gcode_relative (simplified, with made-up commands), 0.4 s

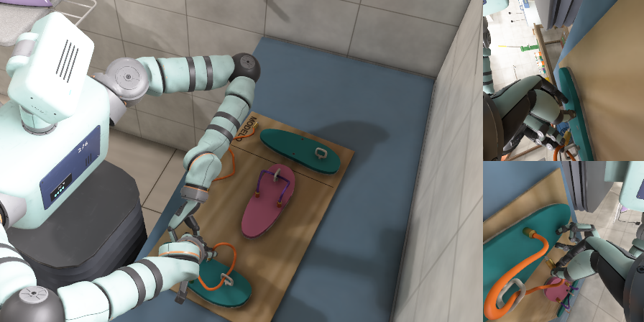R 460 44 868, 44 57 -70, -90 35 -28, 0, tips 15 28 106, 15 43 106, 5 37 58. L 409 36 836, 65 -41 -64, 53 84 0, 9, tips 13 -24 105, 13 -54 105, 5 -36 63. Base. Camera 768 -415 1874, -29 56 -78, 87 49 3

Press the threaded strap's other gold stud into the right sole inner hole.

T1 G91 G1 X-0.3 Y-1.0 Z-2.7 A6.3 B-6.0 C9.3 S0.0
T2 G91 G1 X0.0 Y0.0 Z0.0 A0.0 B0.0 C0.0 S8.4
